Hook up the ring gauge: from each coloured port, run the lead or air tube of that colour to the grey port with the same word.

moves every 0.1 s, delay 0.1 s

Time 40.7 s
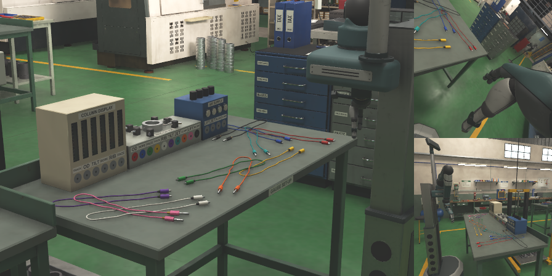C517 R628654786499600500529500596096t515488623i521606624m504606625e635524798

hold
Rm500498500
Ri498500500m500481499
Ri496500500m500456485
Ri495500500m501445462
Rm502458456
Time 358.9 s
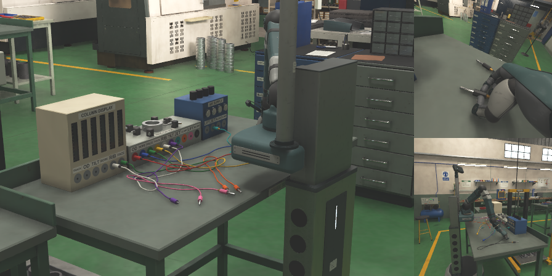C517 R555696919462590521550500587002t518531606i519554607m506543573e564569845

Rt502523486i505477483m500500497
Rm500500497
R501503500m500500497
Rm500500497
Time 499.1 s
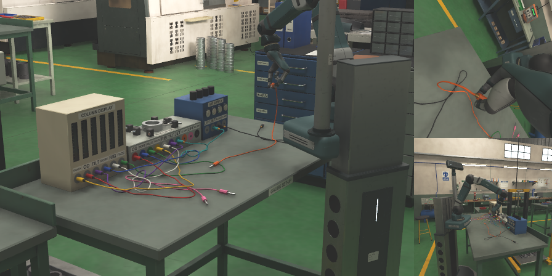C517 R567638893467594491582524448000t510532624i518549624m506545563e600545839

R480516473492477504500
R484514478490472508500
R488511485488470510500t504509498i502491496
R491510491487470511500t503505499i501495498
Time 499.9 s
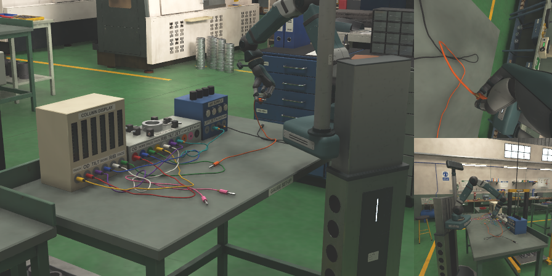C517 R553648874474576441591540511001t510531624i517550625m506545563e590549841

R492507495487471513500
R493507495488472512500
R496504497493483507500
R499501500498494503500
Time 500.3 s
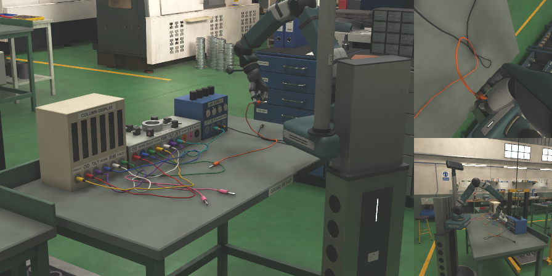C517 R550651871492560420571559537001t510531624i517549625m506545565e586553844

hold
hold
R496503498495488505500
R492506494489476510500
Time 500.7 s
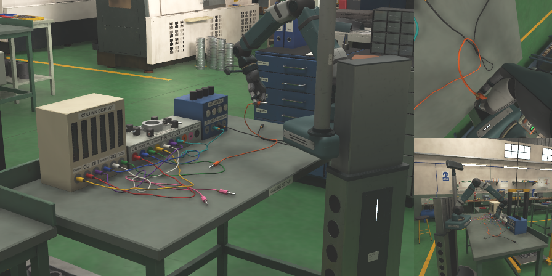C517 R550651871495558419567562540001t510531624i517549625m506545565e586553844

R490508493487471511500
R491507493487471512500
R492507493487471512500
R492507493487471512500
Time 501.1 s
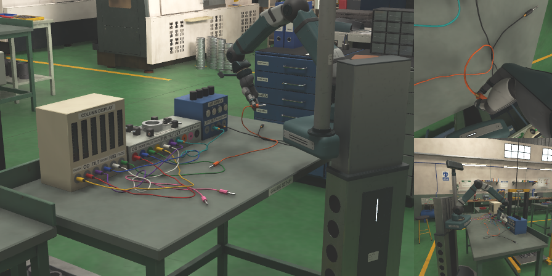C517 R547654868521544413538579549001t510531624i517549625m506545565e580557846

R491507492486470511500
R492506492486471511500
R492506491486471511500
R493506491486471511500
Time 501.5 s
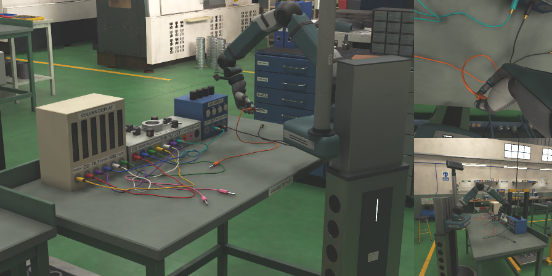C517 R544656865552533421503592540001t510531624i517549625m506545565e574561847

R493506491486471510500
R493505491485471510500
R494505490485471510500
R494505490485471510500
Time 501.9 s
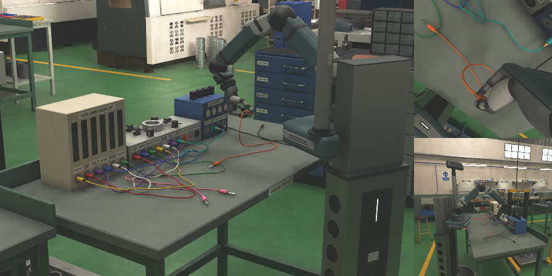C517 R541658861578528444476596515001t510531624i517549625m506545565e568565845

R494505490484471509500
R495505490484471509500
R495505489484471509500
R496504489484471508500
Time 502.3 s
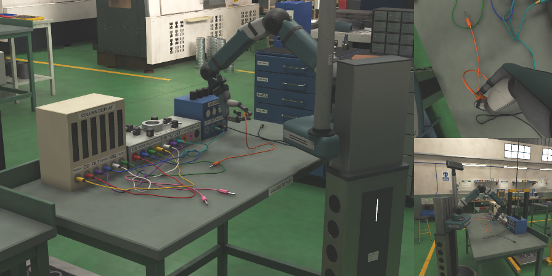C517 R539661858592531475464591479001t510531624i517549625m506545565e563567842

R496504489483472508500
R496504490483472507500
R497504489483472507500
R497504489482471507500
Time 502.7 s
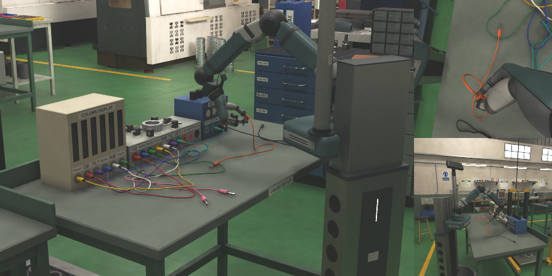C517 R537663854592539507471577443001t510531624i517549625m506545565e560568837

R498504490482472507500
R498504490482472507500
R498503490481472506500
R498503491481472506500
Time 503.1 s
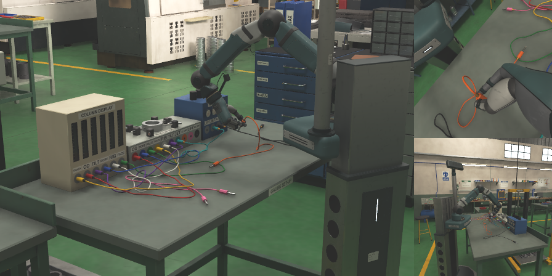C517 R535665850578554532494556417001t510531624i517549625m506545565e558568832

R499504491481473506500
R499504491480473505500i501495498
R499503491480473505500t502505499
R499503492479473505500
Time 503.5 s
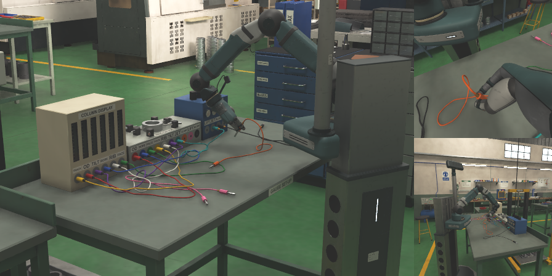C517 R534668846557571542528531409001t510531624i517549625m506545565e557567828

R499504492479473505500
R498505492479473505500
R498505492478474505500
R498504492478474505500
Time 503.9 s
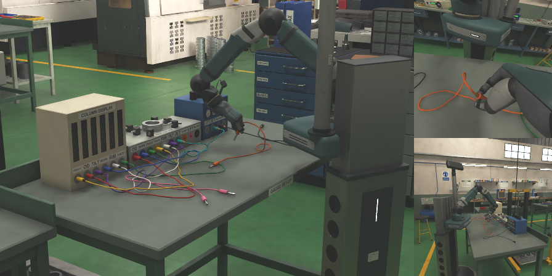C517 R532670842535587535561508421001t510531624i518549624m506545565e558565825

R497506491479474505500
R495509489480475505500
R492512486485480503500
R489515483490485501500
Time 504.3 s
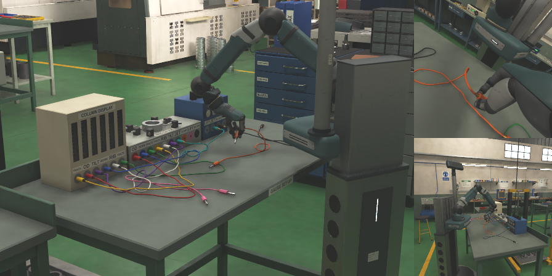C517 R530673837518597516586492450001t510531624i518549624m506545565e557565823

R487516482495489501500
R487516482498492501500
R489516482499493501500
R489516482500494500500
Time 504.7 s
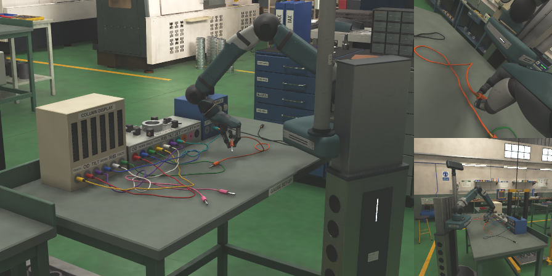C517 R524680829514599509594489468001t510531624i518549624m506545565e552570819

R490515483500495500500
R492515485500496500500
R494514488500497501500
R495513491501498501500
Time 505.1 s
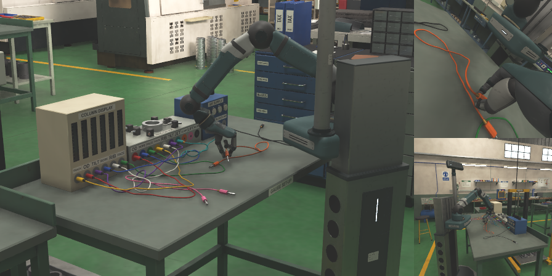C517 R520687822514598511596489475001t510531624i518549624m506545565e547576814

R498508495t505506499i500497499
R499503499t504507499i500496499
Rt503508499i501494498
Rt502508498i501491497m500500499
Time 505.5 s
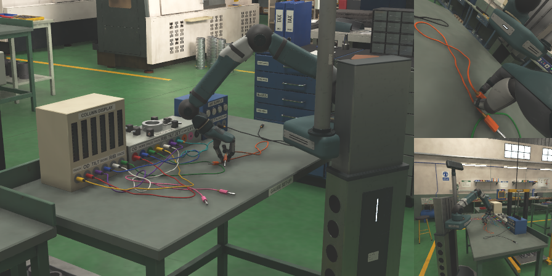C517 R519690819513598512597490477000t514533624i517551625m506545565e546578812

R501503501t503510497i502489496
hold
R501502500t502506498i501496498m500499502
R500501499500500500500t502498500i499508500m500500506
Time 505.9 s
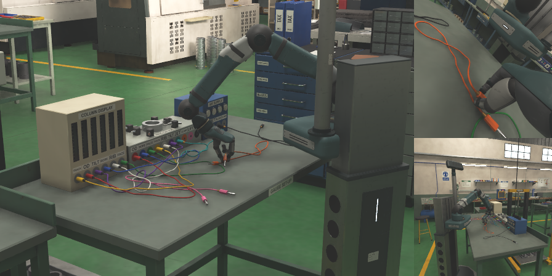C517 R518690819512599512597491477000t514533624i517550625m506545564e546578812

R500501499t501493501i498517500m500500506
Rt501491501i498518500m500500506
R500499500t500490501i499512500m500500502
R500497500t499490501m500500502
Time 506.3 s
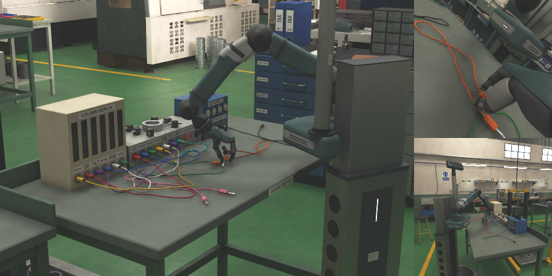C517 R518690819512599512597491477007t515532623i516564625m506544570e546578811

R500489501t499491501m500500502
R500480501t500496500
R500475500t500501500
R501477500t500503500m500499501
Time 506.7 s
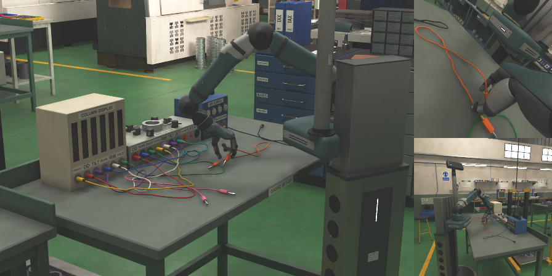C517 R518685819512599512597491477020t515521624i516569625m506544573e548575811

R501486500t500503500
Rt500502500i500499500
hold
hold
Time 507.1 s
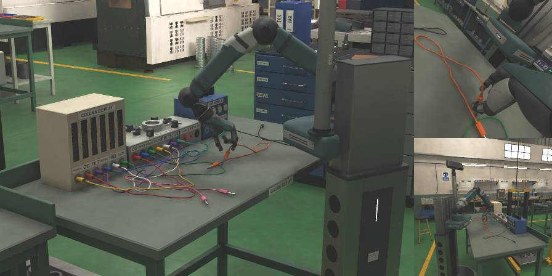C517 R519679819512599512597491477017t515524624i516569625m507543574e550572811

hold
R500500500
R499500499
R496499494500498500500
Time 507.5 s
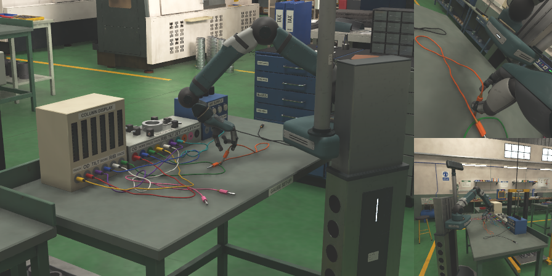C517 R518679819512599512597491477016t515525624i516568625m507543574e550572811

R492498488500496500500
R491495484501496500500
R491491483502497501500
R493483483503499504500
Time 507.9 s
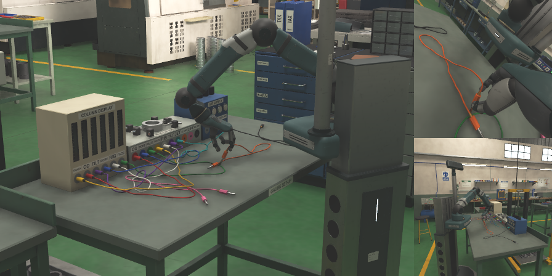C517 R516678814512598513598491481016t515525624i516569625m507543574e549573808

R495475484504500505500
R497473487505502506500
R498477490504503505500
R499487495
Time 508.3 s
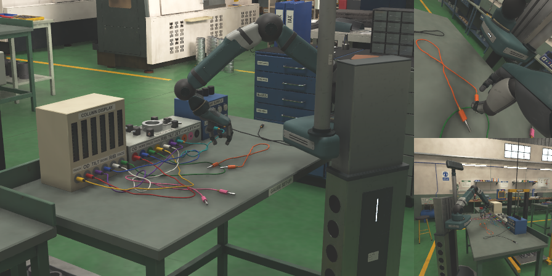C517 R513668807505598519598499481016t515525624i516568625m507543574e554567803

hold
R499500501500500500500
hold
hold
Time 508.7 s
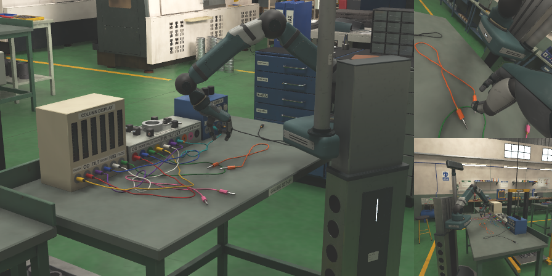C517 R512665806503598521598501480016t515525624i516568625m507543574e556565803

Rt500496501i499505501
Rt500485502i499518502
Rt500473501i500529500
Rt500469498i500528498
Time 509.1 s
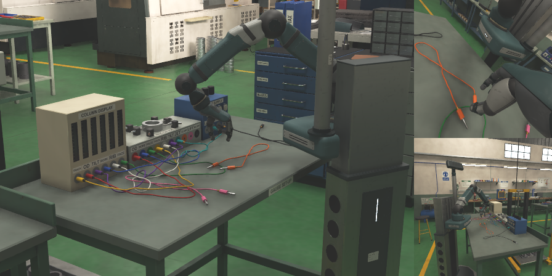C517 R512665806503598521598501480030t515516626i515580627m507543574e556565803

Rt500476497i501520497
hold
hold
hold
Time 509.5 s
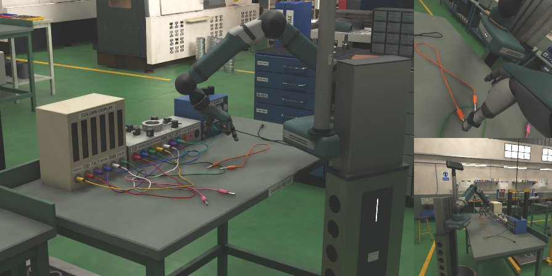C517 R512665806503598521598501480071t515488623i516604624m507543574e556565803

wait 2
R500500499505507505500t500515501i499489501
R500501499511515509500t500516501i499487501
R501502499514521512500t500514498i500488499
R500503499514524514500t500509493i500490490
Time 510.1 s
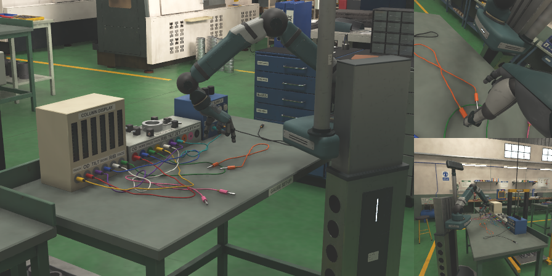C517 R512665806499596528595510470055t515499624i515594626m507543574e557563802

R499503499514527514500t501511485i501487482
R499503500512528514500t501510485i501489484
R498503501511528514500t501511489i501490491
R498503501509529514500t501512495i501490498
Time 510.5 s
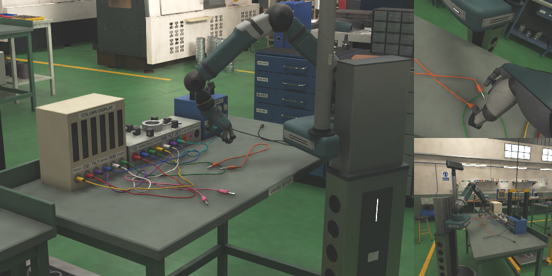C517 R512667806496587549572537441032t516513611i516578609m507543574e562559802

R498503501508530514500i501495500
R498502501506530513500t500503499i501495500
R498502502505530513500
R497502502504531513500t500499500i500497500
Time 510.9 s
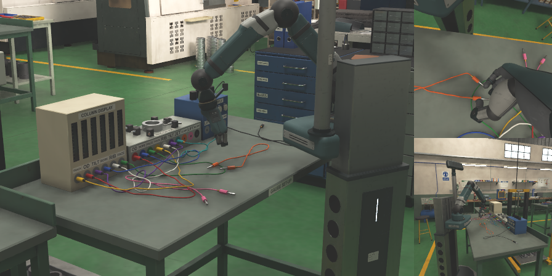C517 R511668806503580560532556424017t517524607i517570607m507543574e566555802

R497502503502531512500t500502500
R498502503501531512500t501503500
R498502502500531512500t500500499i500498500
R498501502499531512500t500502499i501496499m500500499
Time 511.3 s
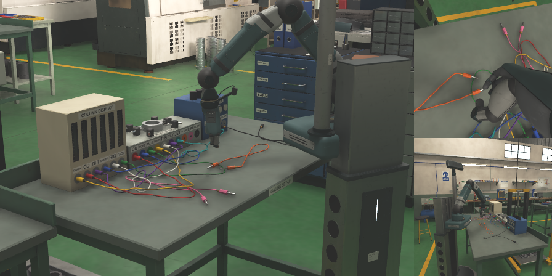C517 R510669807517579559484561422015t517525606i517567607m507543574e570552804

R498501503498531512500t500501500i500499500m500501500
R498501503496531512500i500502501
R498502503495531512500i499503501m500500501
R499501503494530512500
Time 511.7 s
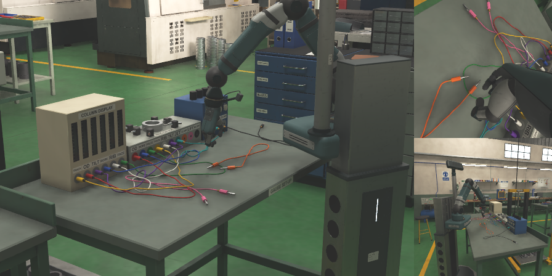C517 R510670808527585546440552439013t517526606i518566608m507544574e574549806

R499501503493530512500
R500501504492530512500
R500502504491530512500
R500501504490529513500
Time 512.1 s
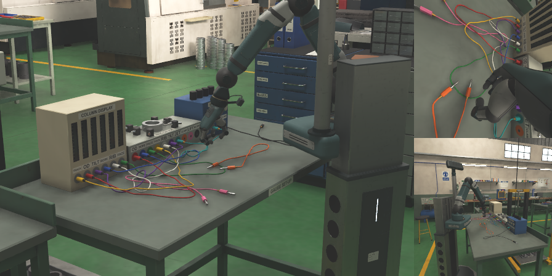C517 R509671809528593524411534469014t517526606i517567608m507543574e579547808

R500501504489529513500
R501502504487529513500
R502503504486528513500
R502504505486527513500
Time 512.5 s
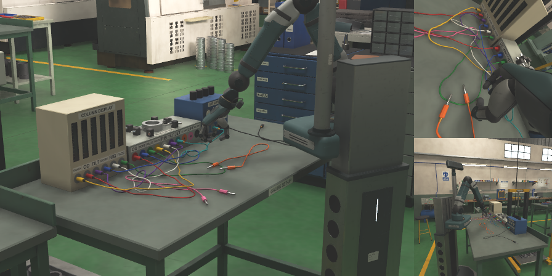C517 R509671809514599497401514508014t517526606i517568608m507543574e583545809

R501509505485526513500
R502516504485524512500
R501524503489516509500
R501527502494508505500
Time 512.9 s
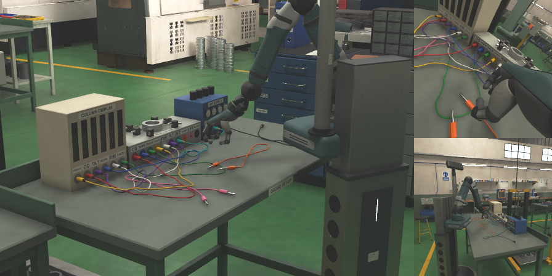C517 R508675810489596474410502543014t517526606i517568608m507543574e580546810

R500518501498503502500
R500506500499501501500
R501500500
hold
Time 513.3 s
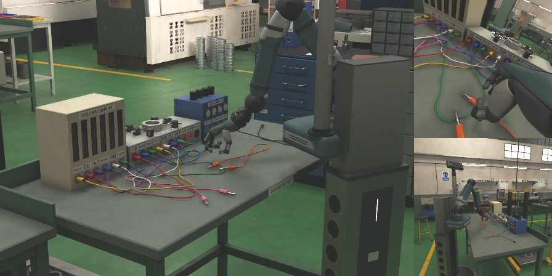C517 R508683810483594470413500550014t517526606i517568608m507543574e572551812

R500501500
R500510500
R500520500500499499500
R499523500
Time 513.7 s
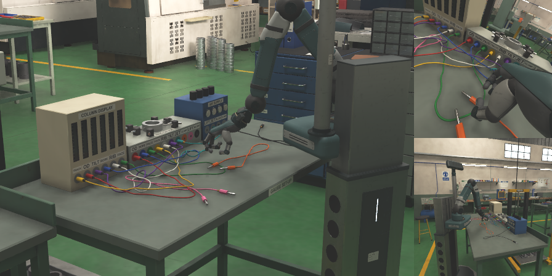C517 R508684810483594470413500550014t517526606i517568608m507543574e570552812

R499522500
R501519500
R501515500
R500509501
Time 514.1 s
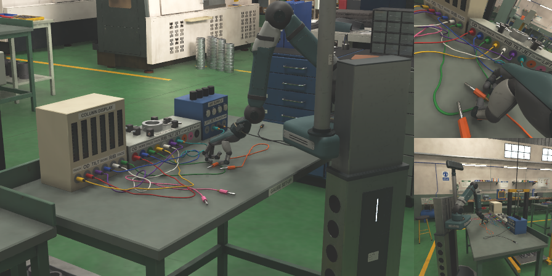C517 R508694810484594470413501550014t517526606i517568608m507543574e561559812

hold
Rt499500502
hold
Rt499498502i501495500
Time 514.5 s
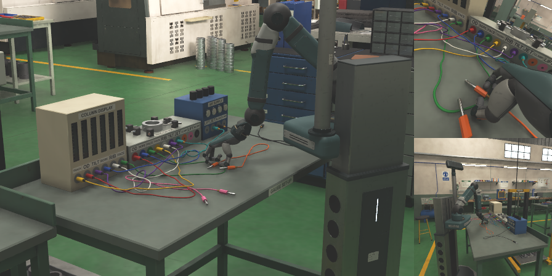C517 R508695810484594470413501550013t518527605i517567608m507543574e560560812

hold
Ri501495500
Rt499499502i500495500
Ri500495500
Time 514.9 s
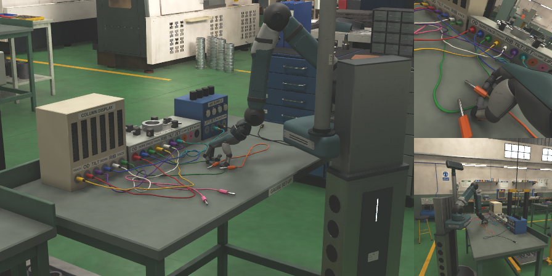C517 R508695810484594470413501550012t518526605i518563608m507543574e560560812

Ri500495500
Ri501495500
Ri501495500
Ri501494500
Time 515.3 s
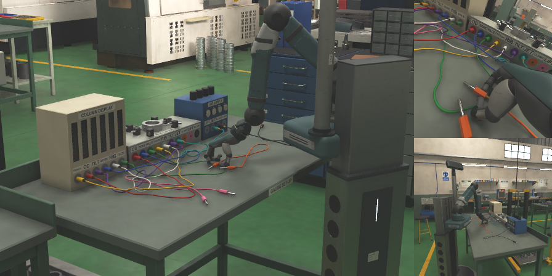C517 R508695810484594470413501550009t518527605i518557608m507543574e560560812

Ri500495499
Ri500495499
Rt500504500i501495497
Rt501514496i503487490m500500497
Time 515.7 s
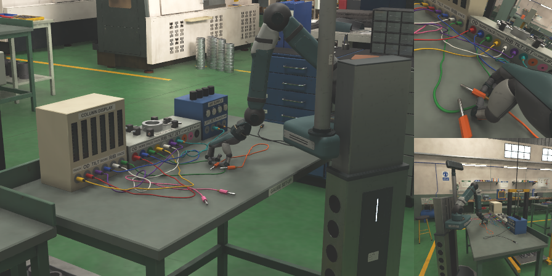C517 R508695810484594470413501550006t518527605i519552608m507543574e560560812

Rt502523491i505480483
Rt502524489i506477481m500500497
Rt501523487i506476480m500500497
Rt501523486i506475479m500500497
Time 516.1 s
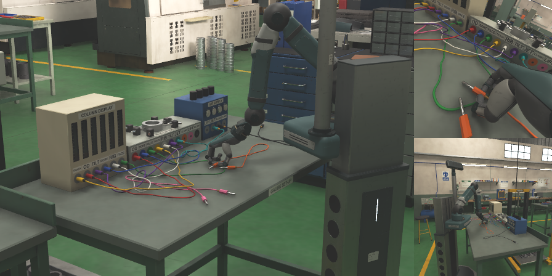C517 R508695810484594470413501550001t520532606i519553608m507543571e560560812

Rt501523486m500500497
Ri507474477m500500497
hold
R499502500t501523485m500500497
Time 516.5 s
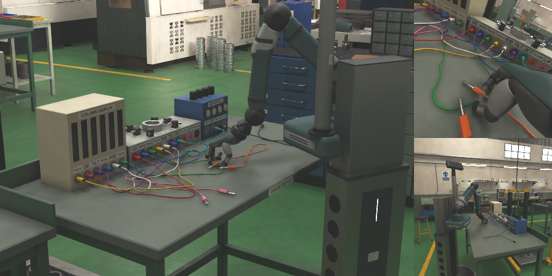C517 R508695810483594470413500550000t521533606i519553609m507543567e560560812

R499489500500500500500
R499473502500501500500t500523485m500500497
R497460507496507499500
R496457513491514498500
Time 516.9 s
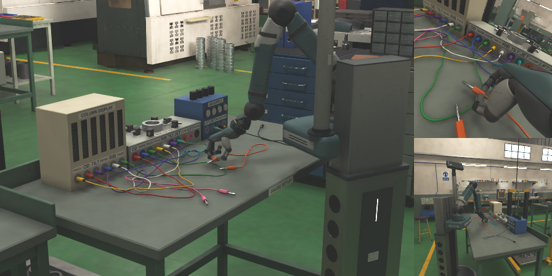C517 R508688810483594470414501551000t520534607i519554610m507544564e565556812

R492465520487521497500t501523484m500501499
R491477526484526496500
R491486528482529496500
R492491529482530496500
